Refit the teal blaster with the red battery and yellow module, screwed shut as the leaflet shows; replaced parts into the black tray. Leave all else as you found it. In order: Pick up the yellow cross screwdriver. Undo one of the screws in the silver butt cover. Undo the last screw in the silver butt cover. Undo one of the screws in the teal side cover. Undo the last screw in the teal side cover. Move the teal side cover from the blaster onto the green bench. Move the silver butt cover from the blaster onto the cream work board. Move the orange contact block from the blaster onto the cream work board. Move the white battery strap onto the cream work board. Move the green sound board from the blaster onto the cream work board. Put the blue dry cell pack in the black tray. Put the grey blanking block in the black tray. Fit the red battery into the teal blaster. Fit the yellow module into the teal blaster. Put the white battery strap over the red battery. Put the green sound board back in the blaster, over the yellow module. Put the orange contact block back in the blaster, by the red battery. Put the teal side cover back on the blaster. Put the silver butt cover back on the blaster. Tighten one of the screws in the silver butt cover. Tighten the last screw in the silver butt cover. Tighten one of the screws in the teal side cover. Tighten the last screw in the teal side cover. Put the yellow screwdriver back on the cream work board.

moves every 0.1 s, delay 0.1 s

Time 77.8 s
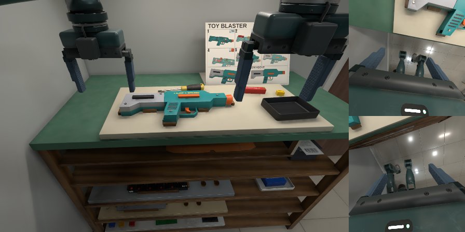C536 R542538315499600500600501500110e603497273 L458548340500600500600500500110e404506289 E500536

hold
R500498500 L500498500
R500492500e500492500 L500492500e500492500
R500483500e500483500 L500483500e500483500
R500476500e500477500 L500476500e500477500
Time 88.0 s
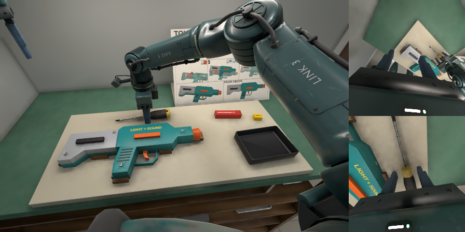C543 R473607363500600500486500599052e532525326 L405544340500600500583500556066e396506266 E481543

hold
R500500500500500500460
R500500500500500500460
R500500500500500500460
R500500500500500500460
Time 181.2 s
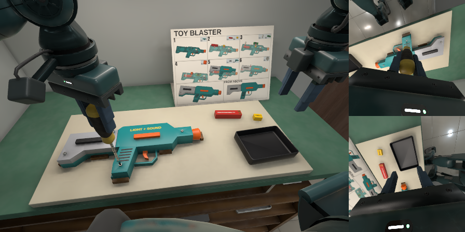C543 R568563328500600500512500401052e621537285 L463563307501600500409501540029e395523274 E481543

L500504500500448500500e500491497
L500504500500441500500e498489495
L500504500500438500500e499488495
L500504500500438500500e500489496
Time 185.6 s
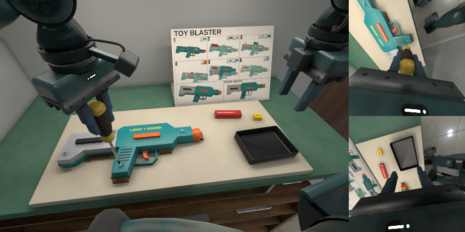C543 R568563328500600500512500401052e621537284 L463562306500600501435501424029e395518272 E481543

L500500501500559501500
L500500500500560501500e501510504
L500500501500561500500
L500501500500556500500
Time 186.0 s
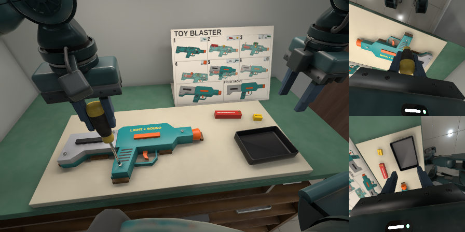C543 R568563328500600500512500401052e621537284 L463562307500600500400500500029e396523274 E481543

L500503500500536500500e500507502
L500506500500511500500
L500504500500483500500
L500504500500462500500
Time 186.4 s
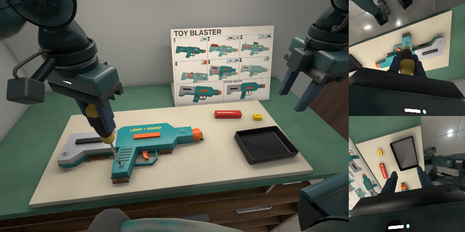C543 R568563328500600500512500401052e621537285 L463563307501600500408500538029e395524275 E481543

L500504500500448500500e498491496
L500504500500441500500e500488496
L500503500500437500500e499490496
L500503500500437500500e500489496
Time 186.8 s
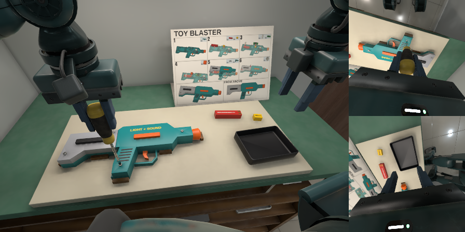C543 R568563328500600500512500401052e621537285 L463563307500600501406501465029e395520273 E481543

L500503500500437500500
L500503500500438500500
L500503500500438500500e501487495
L500503500500438500500
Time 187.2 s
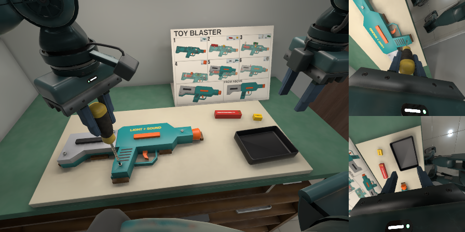C543 R568563328500600500512500401052e621537285 L463563306500600501469501405029e396515272 E481543

L500503500500437500500
L500503501500437500500e502486495
L500503501500437500500
L500503501500437500500e504485495
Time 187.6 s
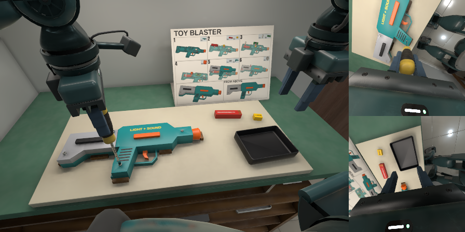C543 R568563328500600500512500401052e621537285 L463563306500600501555501416029e397509270 E481543

L499503501500438500500
L499503501500437500500e505484494
L500502500500438500500
L500502500500437500500e507483493
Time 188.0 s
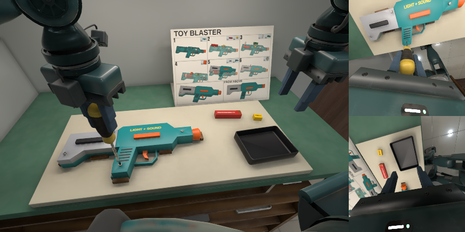C543 R568563328500600500512500401052e621537285 L463563307500600500598500478029e398505268 E481543

L500502500500437500500
L499502501500437500500e508484493
L499502501500437500500
L499502501500442499500e509483492
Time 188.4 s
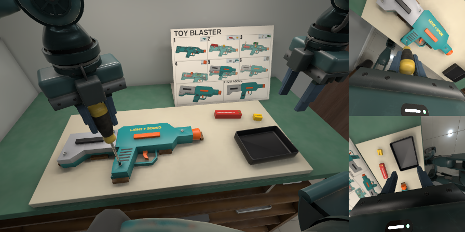C543 R568563328500600500512500401052e621537285 L463563307499600500577501563029e401498265 E481543

L499502500500463500500
L500502500500485500500
hold
hold
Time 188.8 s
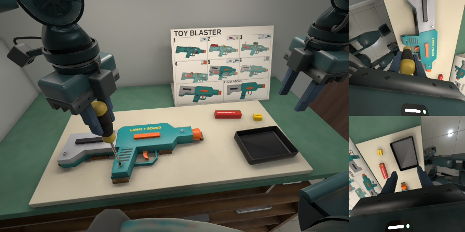C543 R568563328500600500512500401052e621537285 L463563307499600500533501594029e404493263 E481543

L500499500
L500496500500503500500
L500495500500523500500
L500497500500546500500
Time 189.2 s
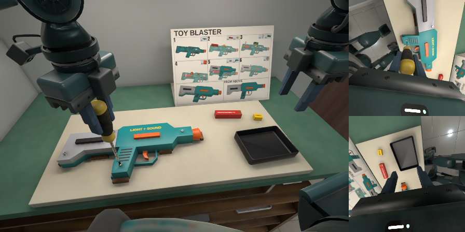C543 R568563328500600500512500401052e621537284 L463562307499600500538501592029e404493263 E481543

L500500500500557500500e492516508
L500501500500560501500
L501500499500560501500e494515507
L500500499500559500500
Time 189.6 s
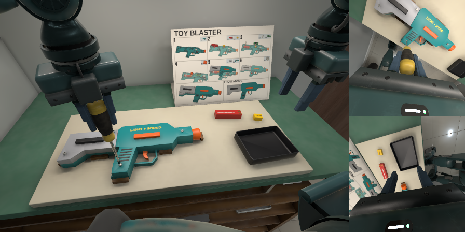C543 R568563328500600500512500401052e621537284 L463562307499600500594501535029e400499266 E481543

L499500499500560500500e495514506
L499500499500560501500
L500500500500560501500
L500501500500560500500e496514505
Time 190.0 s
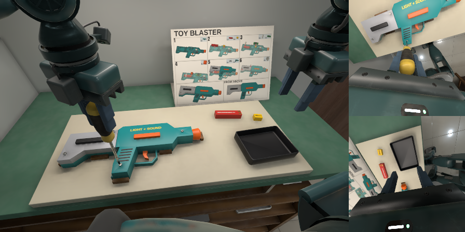C543 R568563328500600500512500401052e621537284 L463562306499600501587501451029e398506268 E481543

L500500500500560500500
L500500499500561501500
L499500500500560501500e498513505
L499500500500560500500
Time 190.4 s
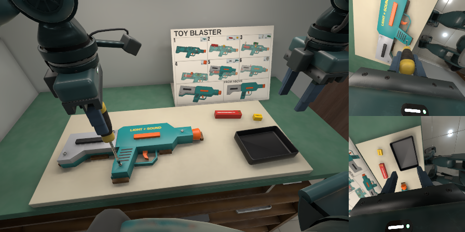C543 R568563328500600500512500401052e621537284 L463562306499600501518501402029e396512271 E481543

L499500500500560500500e499511504
L500500500500560501500
L500500501500560501500
L500500501500560500500e500512504
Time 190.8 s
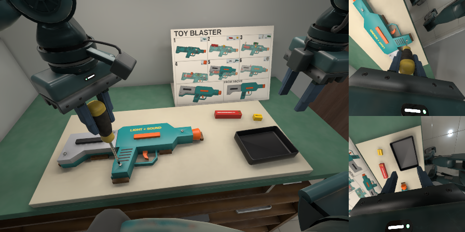C543 R568563328500600500512500401052e621537284 L463562307500600501428500431029e396519273 E481543

L500500500500560500500
L500500500500560500500e500509503
L501500500500561500500
L500500501500556500500
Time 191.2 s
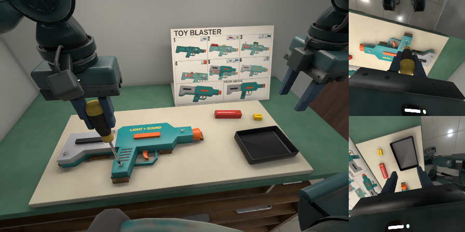C543 R568563328500600500512500401052e621537284 L463562307500600500401500512029e396523275 E481543

L500504500500536500500
L500506500500511500500
L500505500500483500500e500497499
L500503500500462500500e499492497
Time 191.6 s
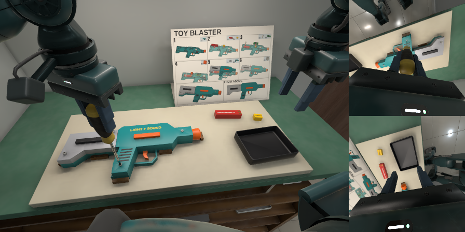C543 R568563328500600500512500401052e621537285 L463563307501600500405501532029e396525275 E481543

L500503500500448500500
L500503500500441500500
L500503500500438500500e499489496
L500503500500437500500
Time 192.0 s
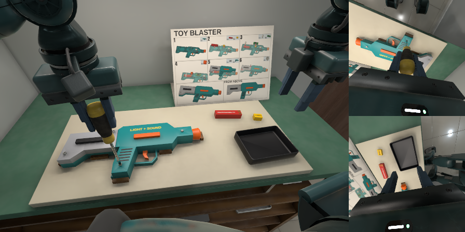C543 R568563328500600500512500401052e621537285 L463563307500600500411501455029e395521274 E481543

L500503500500437500500
L500503500500437500500e500487495
L499503500500437500500
L500503500500437500500
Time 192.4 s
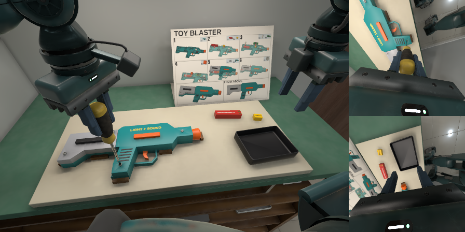C543 R568563328500600500512500401052e621537285 L463563307500600501480501402029e396516272 E481543

L500503500500438500500e502487496
L500502501500437500500
L500502501500438500500
L500502501500437500500e504485495
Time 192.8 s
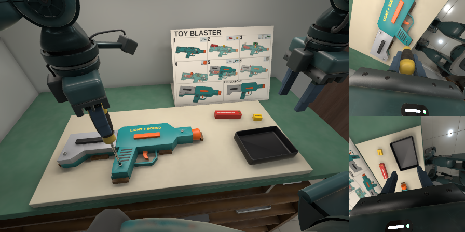C543 R568563328500600500512500401052e621537285 L463563307500600501564501423029e397511271 E481543

L500502500500438500500
L500502500500438500500e505484494
L499502501500438500500
L499502501500437500500e506484494
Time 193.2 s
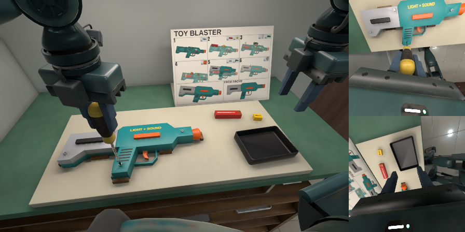C543 R568563328500600500512500401052e621537284 L463563307499600500599501490029e398506269 E481543

L499502501500437500500
L500502500500438500500e508483493
L500502501500438500500
L500502501500442500500
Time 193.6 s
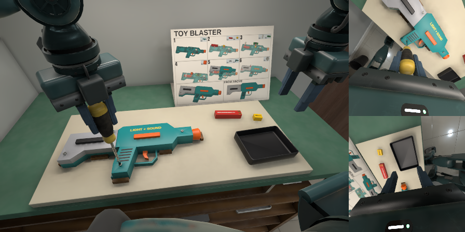C543 R568563328500600500512500401052e621537285 L463563307499600500562501579029e401498265 E481543

L499502500500462500500e505489495
hold
hold
hold
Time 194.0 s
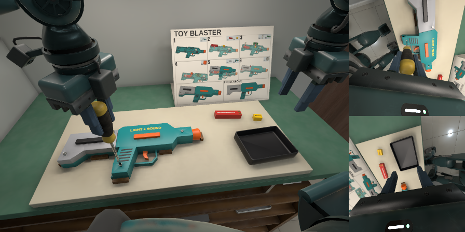C543 R568563328500600500512500401052e621537284 L463563307500600500533500594029e402495264 E481543

L500498500
L500495500500503500500
L500495500500524500500
L500498499500546500500e494512505
L501500500500557500500
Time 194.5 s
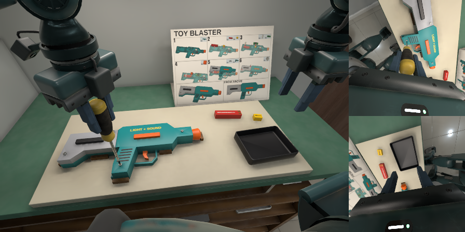C543 R568563328500600500512500401052e621537284 L463562307500600500554500584029e402496264 E481543

L501500500500559501500
L500500500500560501500e494515507
L499500499500560501500
L500500499500560500500e495513505
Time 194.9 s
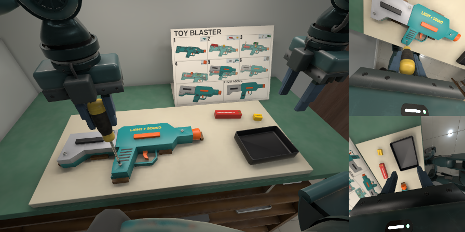C543 R568563328500600500512500401052e621537284 L463562307499600500600501503029e399504268 E481543

L500501499500560500500
L500500500500559501500
L500500500500559501500e497513505
L500500500500560500500
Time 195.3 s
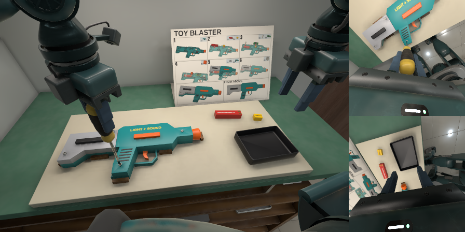C543 R568563328500600500512500401052e621537284 L463562306499600501567501425029e397510270 E481543

L499500500500561500500
L499500500500560501500e498512504
L500500500500559501500
L500500500500560501500e499511504
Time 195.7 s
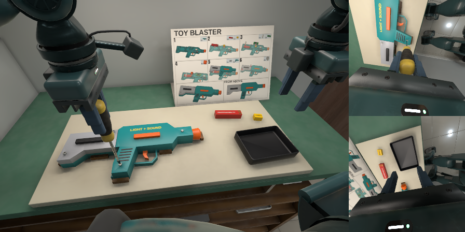C543 R568563328500600500512500401052e621537285 L463561306500600501485501401029e396516272 E481543

L500501500500560500500
L499500500500560500500e499512504
L500500500500560500500
L500500501500560501500e501509504
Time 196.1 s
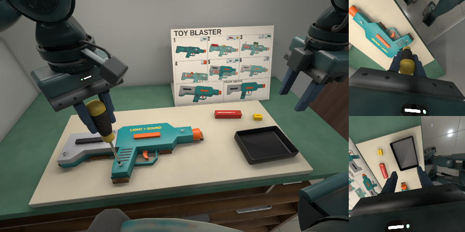C543 R568563328500600500512500401052e621537284 L463562306500600501421501439029e396520273 E481543

L500500501500561501500
L500499500500561500500e500500500
L501501500500556500500e500497499
L500503500500535500500
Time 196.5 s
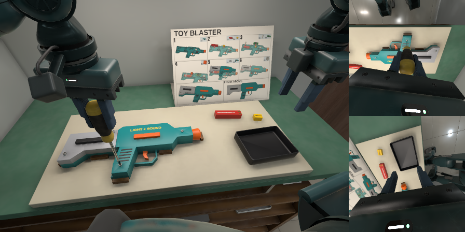C543 R568563328500600500512500401052e621537284 L463562307500600500405500531029e396522274 E481543

L500506500500510500500
L500504500500483500500
L500503500500463500500e499493497
L500503500500449500500
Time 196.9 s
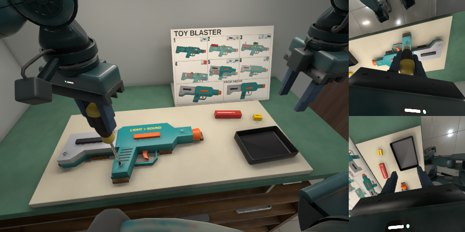C543 R568563328500600500512500401052e621537285 L463563307500600500401500517029e396522274 E481543

L500503500500442499500
L500502500500439499500e499489495
L500502500500439499500
L500502500500439500500e500487495
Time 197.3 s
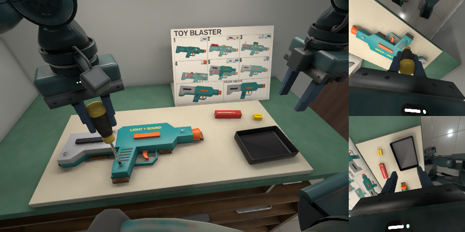C543 R568563328500600500512500401052e621537285 L463563307501600501416501446029e396518273 E481543

L500502500500439500500
L500502500500439500500e501487495
L500502500500439500500
L500502500500439500500
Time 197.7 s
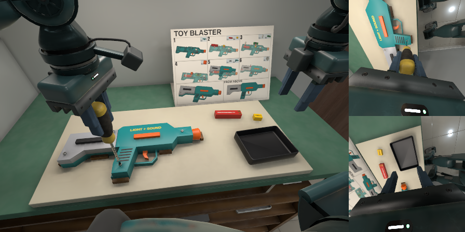C543 R568563328500600500512500401052e621537285 L463563306500600501498501400029e396512271 E481543

L501502500500439500500
L500502500500439500500
L500502500500439500500
L500502501500439499500e504486495
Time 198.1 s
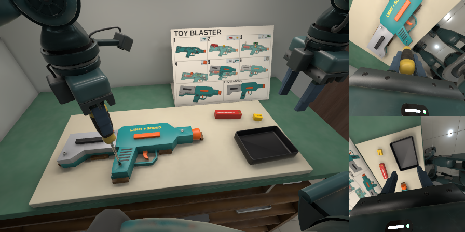C543 R568563328500600500512500401052e621537285 L463563306499600501568501426029e397509270 E481543

L500502501500439500500
L500502501500439500500
L500502500500439500500e506485494
L500502500500438499500
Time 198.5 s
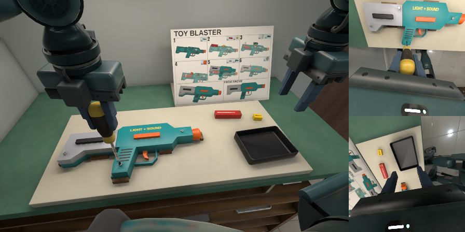C543 R568563328500600500512500401052e621537284 L463563307499600500599501515029e400502267 E481543

L500502501500440499500e508483492
L500502501500450499500
L500502501500461500500
L500502500500473500500
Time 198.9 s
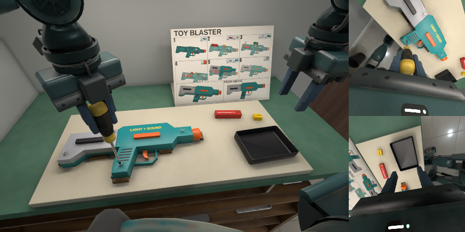C543 R568563328500600500512500401052e621537285 L463563307499600500568501573029e402497265 E481543

L500502500500483500500
L500502500500492500500
hold
hold
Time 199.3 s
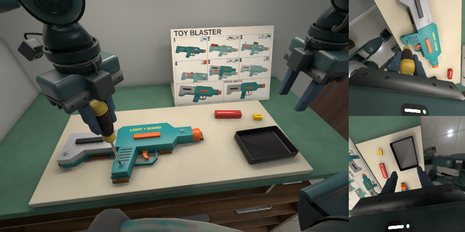C543 R568563328500600500512500401052e621537285 L463563307499600500552501585029e403495264 E481543

L499498500
L499494500
L500489500
L501487500
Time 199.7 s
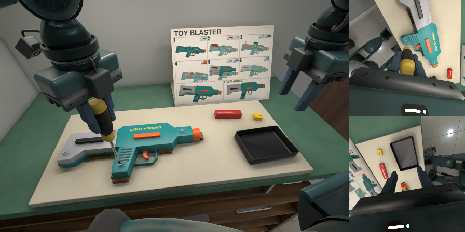C543 R568563328500600500512500401052e621537284 L463561307499600500552501586029e403494263 E481543

L503487502500506500500e502495498
L505487504501516499500e503498501
L510490506501530500500e505504508
L514493509500542500500e508510515
